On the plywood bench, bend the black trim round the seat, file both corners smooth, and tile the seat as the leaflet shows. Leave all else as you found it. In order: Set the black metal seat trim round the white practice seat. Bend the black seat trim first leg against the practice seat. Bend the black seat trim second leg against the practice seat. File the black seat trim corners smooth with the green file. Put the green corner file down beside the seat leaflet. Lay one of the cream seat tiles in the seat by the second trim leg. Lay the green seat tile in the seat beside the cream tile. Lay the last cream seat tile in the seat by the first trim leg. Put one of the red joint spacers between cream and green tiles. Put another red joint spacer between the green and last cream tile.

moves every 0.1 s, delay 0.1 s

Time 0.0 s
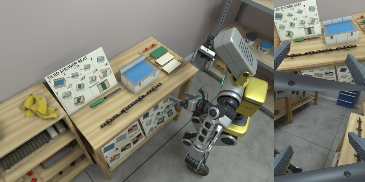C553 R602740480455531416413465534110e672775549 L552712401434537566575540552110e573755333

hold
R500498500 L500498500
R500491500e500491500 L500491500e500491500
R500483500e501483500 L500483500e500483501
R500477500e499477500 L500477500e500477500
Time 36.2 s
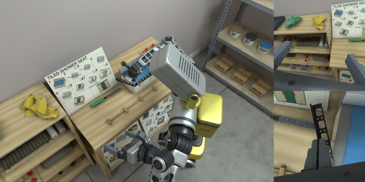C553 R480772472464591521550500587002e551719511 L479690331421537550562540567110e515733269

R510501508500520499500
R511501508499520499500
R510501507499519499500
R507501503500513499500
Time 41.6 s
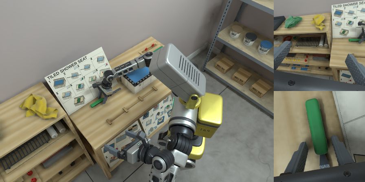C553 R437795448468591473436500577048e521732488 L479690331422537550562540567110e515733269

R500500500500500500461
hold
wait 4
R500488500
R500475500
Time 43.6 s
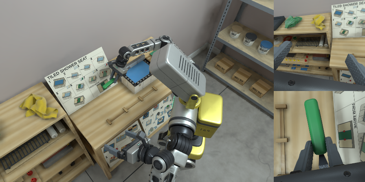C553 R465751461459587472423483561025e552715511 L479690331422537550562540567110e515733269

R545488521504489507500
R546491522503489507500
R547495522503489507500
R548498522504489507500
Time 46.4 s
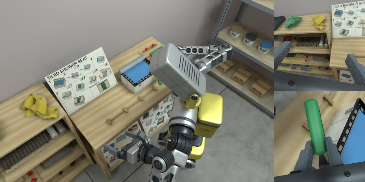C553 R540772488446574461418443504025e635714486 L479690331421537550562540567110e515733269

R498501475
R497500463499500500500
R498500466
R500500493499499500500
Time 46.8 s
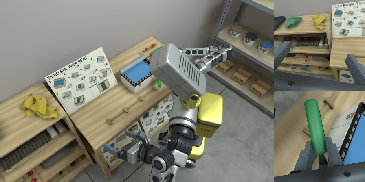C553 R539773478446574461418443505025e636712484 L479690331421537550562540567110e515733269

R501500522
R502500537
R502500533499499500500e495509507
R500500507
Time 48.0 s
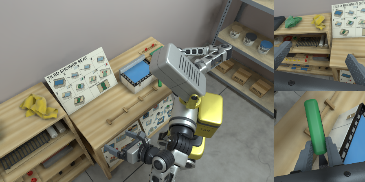C553 R540773486446574459418443504025e635715486 L479690331421537550562540567110e515733269

R497501480
R497501464
R497500466
R499500493498499500500
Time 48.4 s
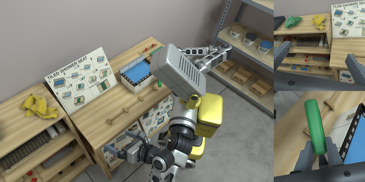C553 R539773478446573459418442504025e636712484 L479690331421537550562540567110e515733269

R501500521e496507505
R502501536e494509508
R501501534e493507509
R499501508e498503503
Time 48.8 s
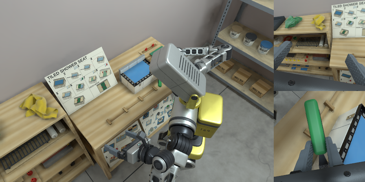C553 R540773486446573457418442504025e634715486 L479690331421537550562541567110e515733269

R497500480499499500500e502497498
R497501464e504495495
R497501466e503496496
R499500492498499500500e498502501
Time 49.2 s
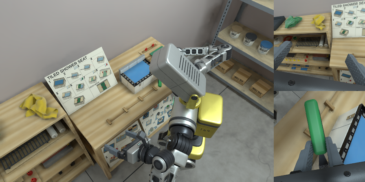C553 R539773478446573457418442504025e636713484 L479690331421537550562540567110e515733269

R501500521
R501500537
R501501534
R499501508499499500500
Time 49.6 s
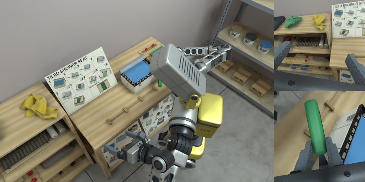C553 R539772486447572456418443505025e634715487 L479690331421537550562540567110e515733269

R497501480
R497501464e504497494
R497500467498499500500e504500495
R499500493
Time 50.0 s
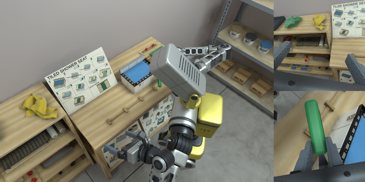C553 R539773478447573456418443504025e636714485 L479690331421537550562540567110e515733269

R501500521
R501500536
R502499535
R507489517499499500500
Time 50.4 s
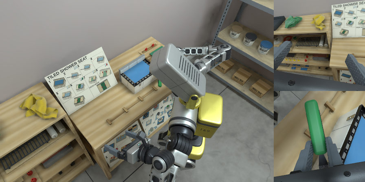C553 R539772486447572455418443505025e634715487 L479690331421537550562540567110e515733269

R511480498
R510484492
R504493496
hold
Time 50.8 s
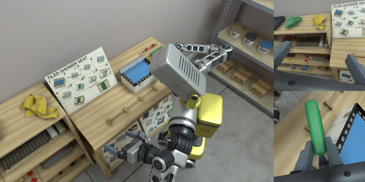C553 R543767487448572454418443504025e637714483 L479690331421537550562540568110e515733269

hold
R497490500
R493479501500502501500
R480470504500508500500e495499507
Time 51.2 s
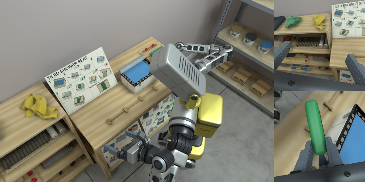C553 R542764487447572454418443505025e636713484 L479690331421537550562540567110e515733269

R467466507499513500500
R457471508500515500500
R454481508500517501500
R451491509500519501500
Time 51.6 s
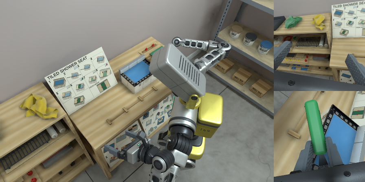C553 R527752490440572465420443520025e629710492 L479690331421537550562540567110e515733269

R450497510500520501500
R448500510500519500500e460496532
R448500510500519500500e457502531
R448499510500520501500e453503527
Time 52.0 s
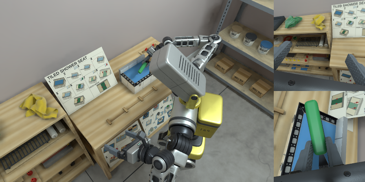C553 R506750493433572482428444541025e612708505 L479690331421537550562540567110e515733269

R451500509500520501500e451507524
R455500505500520501500
R460499501501520500500
R469500493501520500500
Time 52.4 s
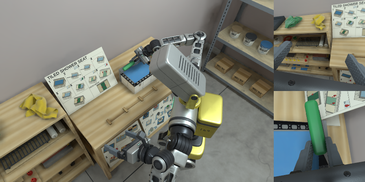C553 R486750495430572502443443560025e591711514 L479690331421537550562540567110e515733269

R477500486501520500500
R485500477501520500500
R491499470500519500500
R496499466500519501500
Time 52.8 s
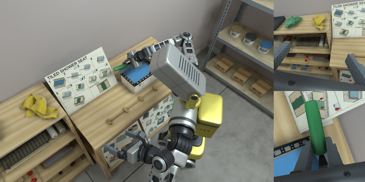C553 R477750487434572522462443573025e570715515 L479690331421537550562541567110e515733269

R499500464500520501500e442505491
R500503463500519500500
R500507464500519500500
R501519466500518500500e444509475
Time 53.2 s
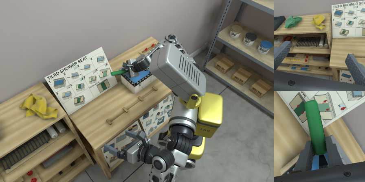C553 R477751472442571540485443581025e545718508 L479690331421537550562540567110e515733269

R501530470500516500500e452503474
R500532476500512500500e462499475
R500528482500509500500e472498480
R500516490e485497489
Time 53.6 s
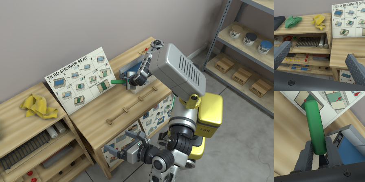C553 R477763460452571551502442582025e528719498 L479690331421537550562540567110e515733269

R501506497
hold
hold
R500506505e502496501
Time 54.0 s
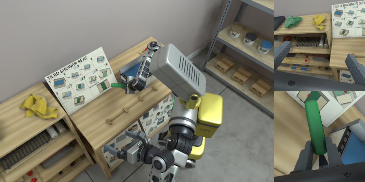C553 R477766459453571552504443582025e527719497 L479690331421537550562540567110e515733269

R502513509e505494504
R506514510e506492505
R511511507e506492505
R516508505500500501500e508495507
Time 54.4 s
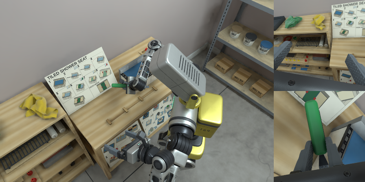C553 R479770462453571552504443582025e530716499 L479690331421537550562541567110e515733269

R515506504
R496504503
R475502503
R462502504
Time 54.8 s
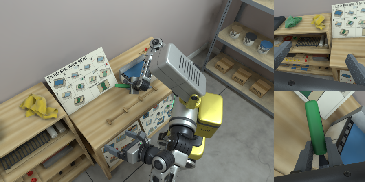C553 R480772463453571553505443582025e530715499 L479690331421537550562541567110e515733269

R465501504500499501500
R492500502
R520500499
R535501498500499502500
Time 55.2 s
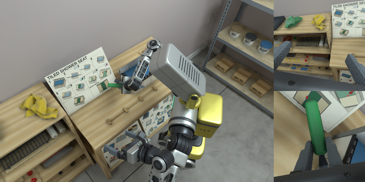C553 R473772464453571552504443582025e529716499 L479690331422537550562540567110e515733269

R533501499e511500508
R507501501
R479501503
R463501504500499501500
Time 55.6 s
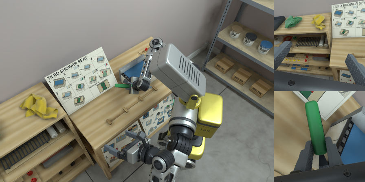C553 R480772463452571552505443582025e530715500 L479690331421537550562540567110e515733269

R465501503
R491501501
R520501499
R536501499
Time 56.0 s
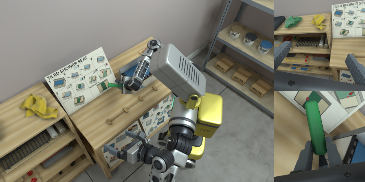C553 R472772464452571552504443582025e529715499 L479690331422537550562540567110e515733269

R533501499
R507501500
R479501502500500501500e493496495
R463501504500499501500
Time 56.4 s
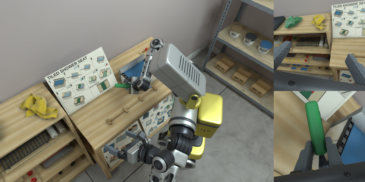C553 R480772463451570552504443582025e530716500 L479690331421537550562540567110e515733269

R466501504
R491501502
R519500499500499502500
R536501498
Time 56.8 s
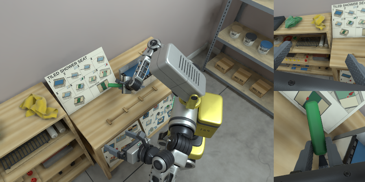C553 R472772464451570551504443582025e530715499 L479690331421537550562540567110e515733269

R533501498
R507501501
R479501503501500501500
R463501503e487496491
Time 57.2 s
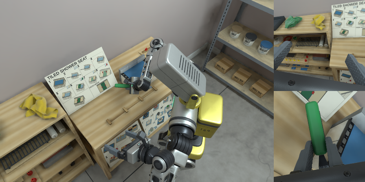C553 R480772463450570551504443582025e531716500 L479690331421537550562540567110e515733269

R465501503500499501500
R491500502
R520500499
R536501498500499502500
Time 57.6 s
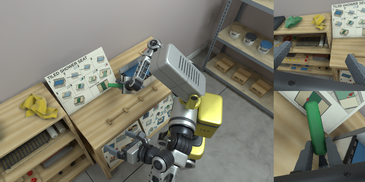C553 R472772464450569551504443582025e530715499 L479690331422537550562540567110e515733269

R533501499
R507501501
R478501503
R463501503500499501500
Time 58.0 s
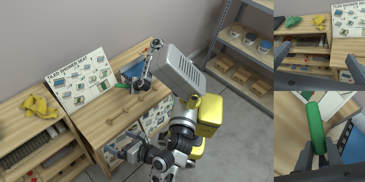C553 R480772463449569551505443582025e531716501 L479690331421537550562540567110e515733269

R465501503e490495493
R491501502
R519500500
R535501498
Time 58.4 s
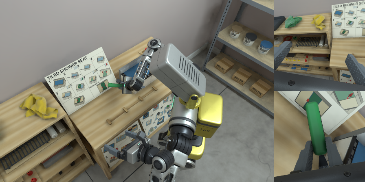C553 R472772464448569551504443582025e530715500 L479690331421537550562540567110e515733269

R535499497500499501500
R517489493e500495499
R498480489e487481492
R492483490e487481490
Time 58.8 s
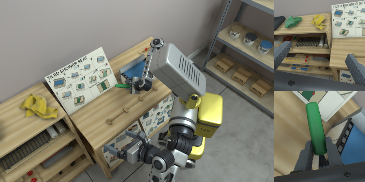C553 R483769462447568550504443582025e531712500 L479690331421537550562541567110e515733269

hold
R500499500500500501500
hold
hold
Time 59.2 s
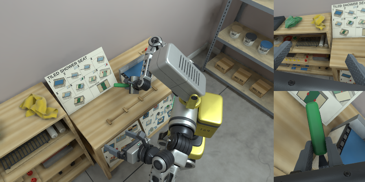C553 R481767460447568550505443582025e529710499 L479690331421537550562540567110e515733269

R498493499500499500500
R494488499498497499500
R484491496494493498500
R474499494490488497500
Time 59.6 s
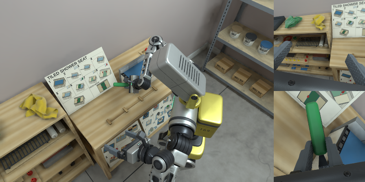C553 R479764459446570547501445583025e531708501 L479690331421537550562540567110e515733269

R468502492489486497500
R468503492488485497500
R468502491488485497500
R469502491488485497500
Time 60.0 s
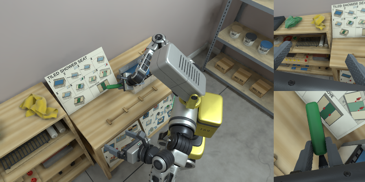C553 R466765456443579523481460589025e535708504 L479690331421537550562540567110e515733269

R469502491488485497500
R469502492487485496500
R469502492487485496500
R469501491488486497500e490502493
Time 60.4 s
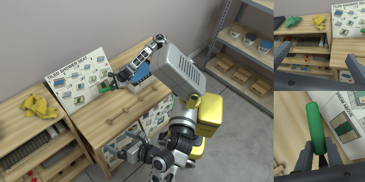C553 R453766452446584497460478589025e535710503 L479690331421537550562540567110e515733269

R470501491488486497500
R471501492488486497500
R475500493490488498500
R481500494492491499500
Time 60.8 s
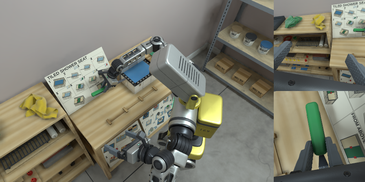C553 R441766449454584471442495581025e528713498 L479690331422537550562540567110e515732269

R490500496496495500500
R497500499499498500500
hold
hold
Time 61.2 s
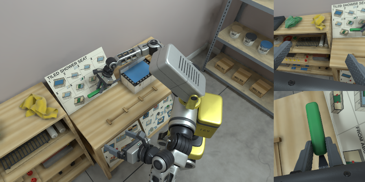C553 R437766447457583464436500577025e526715497 L479690331421537550562540567110e515733269

R500509500
R500520501501500499500
R500533501501500498500
R500540500502500498500
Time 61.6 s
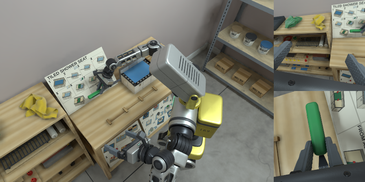C553 R437772447457583465436500577025e525718496 L479690331421537550562540567110e515733269

R501542500502500498500
R500538500
R500532501501500499500
R501526500
